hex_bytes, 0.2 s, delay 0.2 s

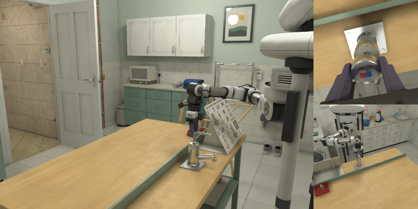R 186 414 1217, 0 100 0, 49 0 87, 43. Base. Camera 1407, 0 21 98, 100 0 0

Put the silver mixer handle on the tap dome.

7FB802804800800800B2E800800800
